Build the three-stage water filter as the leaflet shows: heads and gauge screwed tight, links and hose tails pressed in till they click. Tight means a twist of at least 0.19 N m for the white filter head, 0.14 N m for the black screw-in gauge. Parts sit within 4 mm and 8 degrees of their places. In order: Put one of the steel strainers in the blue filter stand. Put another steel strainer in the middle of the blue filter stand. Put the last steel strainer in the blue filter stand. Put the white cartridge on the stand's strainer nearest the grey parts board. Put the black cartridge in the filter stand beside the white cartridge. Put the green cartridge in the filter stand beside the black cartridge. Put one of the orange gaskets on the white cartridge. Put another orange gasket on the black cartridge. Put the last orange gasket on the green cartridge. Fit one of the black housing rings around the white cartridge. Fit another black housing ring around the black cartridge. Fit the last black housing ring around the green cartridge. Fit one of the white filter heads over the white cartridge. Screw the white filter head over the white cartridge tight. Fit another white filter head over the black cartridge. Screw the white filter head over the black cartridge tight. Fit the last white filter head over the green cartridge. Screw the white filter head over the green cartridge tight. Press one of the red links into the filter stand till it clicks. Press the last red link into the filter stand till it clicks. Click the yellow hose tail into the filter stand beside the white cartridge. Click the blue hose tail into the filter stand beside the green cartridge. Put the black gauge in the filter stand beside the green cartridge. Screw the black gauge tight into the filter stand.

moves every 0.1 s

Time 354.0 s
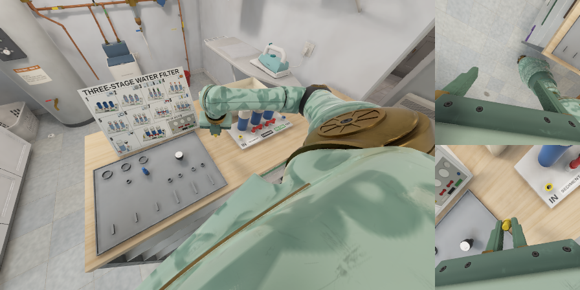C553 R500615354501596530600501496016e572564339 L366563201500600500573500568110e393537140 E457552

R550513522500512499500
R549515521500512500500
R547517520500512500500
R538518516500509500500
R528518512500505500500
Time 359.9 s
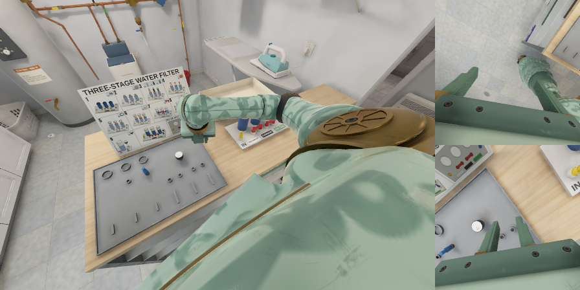C553 R479614341497596529599500512032e551573341 L366563201500600500573500568110e393537140 E457552

R449500480500489500500
R449501480500489501500e452513490
R450503481500489501500e454514486
R450504481500489501500e455511484
R449505481500489501500e456509482
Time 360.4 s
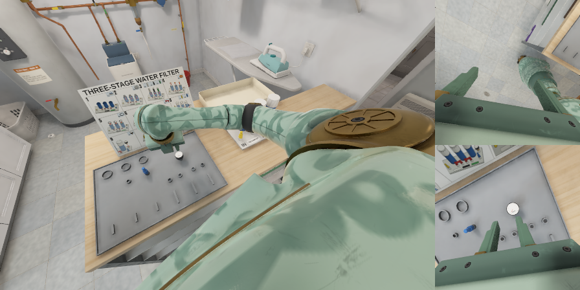C553 R452616332491596528595499531032e524579336 L366563201500600500573500568110e393537140 E457552

R449507481500489501500e458508479
R450509481500489501500e460507477
R453511481500489501500
R462515484500492501500
R473517489500495501500
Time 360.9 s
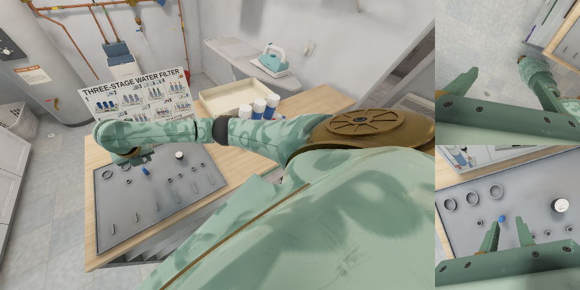C553 R427621322487596526588499548032e504581325 L366563201500600500573500568110e393537140 E457552

R486512495
hold
hold
hold
hold
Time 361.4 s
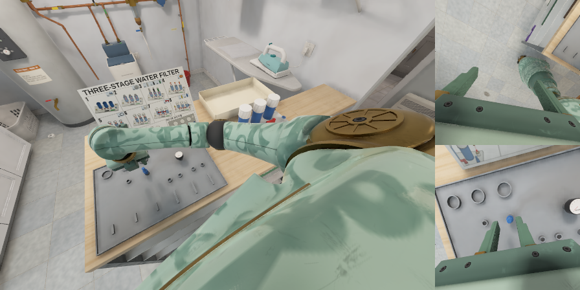C553 R423624321486596526587500550032e501582322 L366563201500600500573500568110e393537140 E457552

R500500500
R500507500
R501519500499500501500
R502527500
R502529501
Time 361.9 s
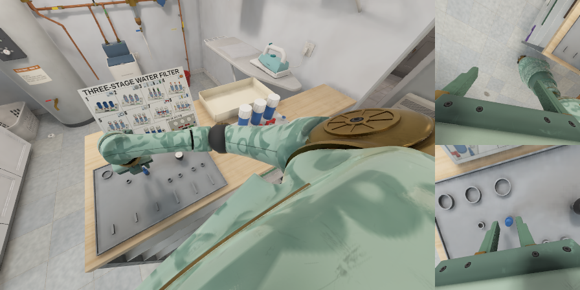C553 R423632321485596525587501550032e503584321 L366563201500600500573500568110e393537140 E457552

R501522500
R500514499
R500506500
hold
hold
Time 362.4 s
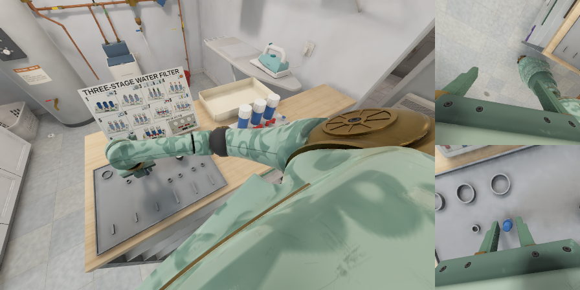C553 R423638321485596525587501550032e503586319 L366563201500600500573500568110e393537140 E457552

R500499499500500500468
hold
hold
R501500500
hold
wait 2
